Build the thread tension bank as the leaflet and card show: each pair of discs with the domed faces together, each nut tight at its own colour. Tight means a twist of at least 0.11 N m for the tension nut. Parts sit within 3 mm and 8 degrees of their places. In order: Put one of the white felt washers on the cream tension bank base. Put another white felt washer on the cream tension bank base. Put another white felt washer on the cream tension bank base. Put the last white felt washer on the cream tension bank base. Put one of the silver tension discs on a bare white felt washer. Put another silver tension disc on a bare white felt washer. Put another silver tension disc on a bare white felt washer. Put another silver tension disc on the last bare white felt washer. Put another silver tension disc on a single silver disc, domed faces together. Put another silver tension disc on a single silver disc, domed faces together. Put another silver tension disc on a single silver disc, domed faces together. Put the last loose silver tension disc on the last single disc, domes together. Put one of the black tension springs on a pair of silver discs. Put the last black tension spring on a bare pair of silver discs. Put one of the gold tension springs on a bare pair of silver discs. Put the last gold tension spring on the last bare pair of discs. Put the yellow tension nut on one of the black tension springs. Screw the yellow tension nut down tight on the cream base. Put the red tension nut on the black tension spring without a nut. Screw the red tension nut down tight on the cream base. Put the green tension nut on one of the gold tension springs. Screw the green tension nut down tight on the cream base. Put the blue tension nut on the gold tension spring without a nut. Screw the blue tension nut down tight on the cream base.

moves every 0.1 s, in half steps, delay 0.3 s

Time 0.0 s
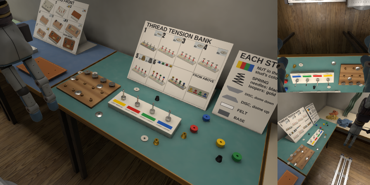C538 R441566327500600499416501555126t518426647i518574647m482574647r482426647e373445358

hold
B500497500
B500490500
B500480500
B500469500
B500460500
B500452500
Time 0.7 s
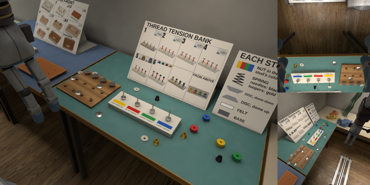C538 R445566325501600499416501555126t518426647i518574647m482574647r482426647e376445356

B500445500
B499438500
B499434500
B500431501
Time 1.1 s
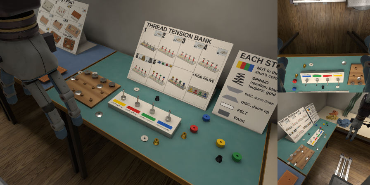C538 R464566313501600499416501555126t518426647i518574647m482574647r482426647e392445345

B500430501
B500429500
B500431500
B499435500
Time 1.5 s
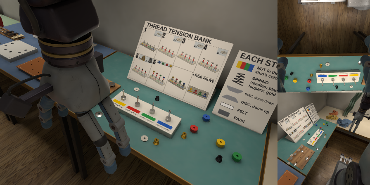C538 R488566297501600499416501555126t518426647i518574647m482574647r482426647e416445329

B499440500
B500445500
B500452500
B500461500
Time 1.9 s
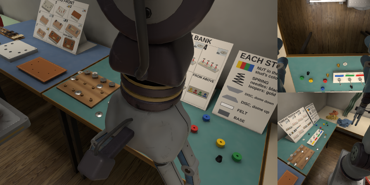C538 R508566283500600499416501555126t518426647i518574647m482574647r482426647e439445314

B500470500
B500480500
B500490500
hold
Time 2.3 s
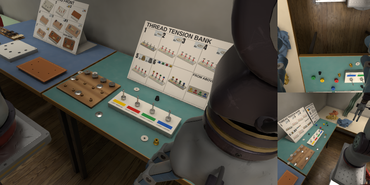C538 R523566274500600499416501555126t518426647i518574647m482574647r482426647e454446304

hold
hold
hold
hold
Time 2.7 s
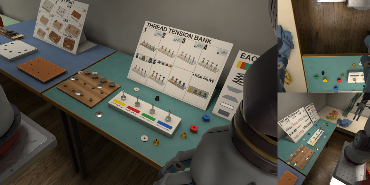C538 R525566273500600499416501555126t518426647i518574647m482574647r482426647e456445303

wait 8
R497508512500504500500t500501500
R495520526500508500500t500504500i500496500m500496500r500504500
R493532543500512500500t500507500i500493500m500493500r500507500
R490540555500516500500t500509500i500490500m500490500r500510500
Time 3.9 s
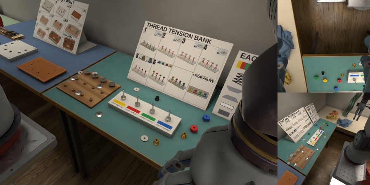C538 R524567274501600499417501556126t518427647i518574647m482574647r482426647e456445303

R486550569500516500500t500510500i500490500m500490500r500510500
R485558577500516500500t500508500i500490500m500490500r500510500
R486564583500516500500t500507500i500489500m500489500r500511500
R484564585500516500500t500505500i500489500m500489500r500511500
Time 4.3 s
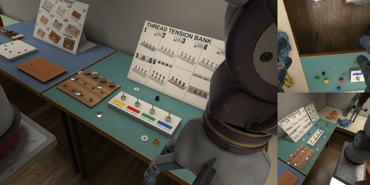C538 R523575285500600499423501564110t518437647i518563647m482563647r482437647e458446306

R484564585502516500500t500506500i500489500m500489500r500511500
R484562583502516500500t500506500i500489498m500489498r500511498
R486562583500518500500t500507500i500489493m500489493r500511493
R486562585500518500500t500508500i500489489m500489489r500511489
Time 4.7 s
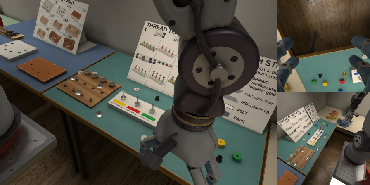C538 R519588302500600499431501573089t518445647i518550647m482550647r482450647e465449312

R486562585502516500500t500509496i500490486m500490486r500510486
R486562583502516500500t500509493i500491490m500491490r500509490
R484562583500516500500t500509490i500491495m500491495r500509495
R484564583500516498500t500509488i500497499m500497499r500503499
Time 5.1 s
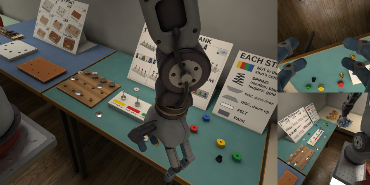C538 R516602320500600499441500581063t518455646i518534636m482534636r482466636e475454321

R486562585500516498500t500509490i500496499m500496499r500504499
R486562585502516500500t500509494
R486562583502516500500t500505500
R487560577500516500500t500500504i500491497m500491497r500509497
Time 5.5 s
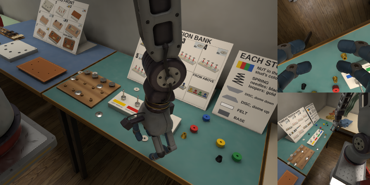C538 R513617340500600499452501588042t518469631i518527631m482527631r482473631e484462334

R490550569500516500500t500494502i500499500m500499500r500501500
R491540557502516498500t500498498i500501501m500501501r500499501
R493528540502514498500t500502497
R495520528500510500500
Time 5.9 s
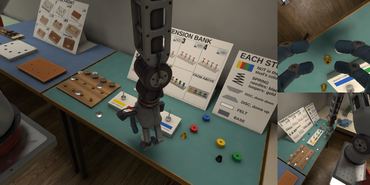C538 R510627355500600499462501592035t518470634i518522629m482522629r482478629e491473348

R498510514500506500500i500501500m500501500r500499500
Rt500503500
hold
hold
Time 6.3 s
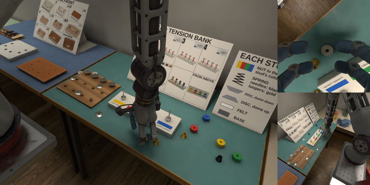C538 R509632361500600499469501595037t518472631i518525631m482525631r482475631e492477354

R500520504
R499540510
R499546508
R500538502
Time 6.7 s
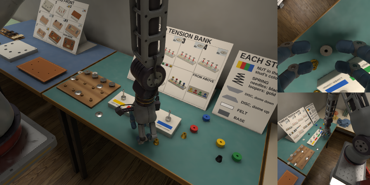C538 R509635362500600500469500595035t518474631i518525631m482525631r482475631e493478355

R500530500
R500522500
R500514500
R500510500
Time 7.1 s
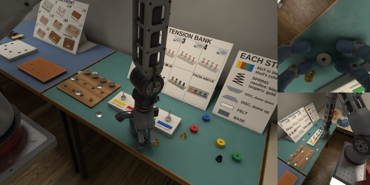C538 R509642362500600500469500595035t518474631i518525631m482525631r482475631e497486358

R500506500
hold
hold
hold
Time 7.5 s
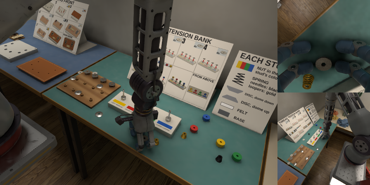C538 R509644362500600500469500595035t518474631i518525630m482525630r482475630e498487358

R500502500t500502500i500499501m500499501r500501501
Rt500505500i500495501m500496501r500504501
Ri500495500r500505500
Rt500504500i500495500m500495500r500505500
Ri500495500m500495500r500505500
Rt500502500i500495500m500495500r500505500
Rt500502500i500495500m500498500r500505500
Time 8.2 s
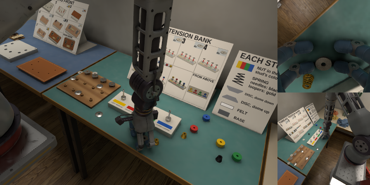C538 R509644363500600500469500595025t518479631i518521630m482521630r482479630e498487358

Rt500503500i500495500m500501500r500499500
Rt500504500i500495500
Rt500504500i500495500
Rt500504500i500495500
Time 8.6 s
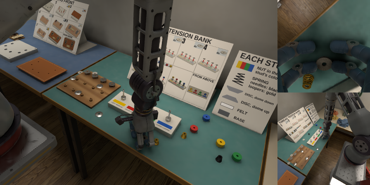C538 R509644362500600500469500595018t518482631i518516630m482519630r482482631e498487358

Rt500503500i500495500
Rt500503500i500495500
Rt500503500i500495500
Rt500503500
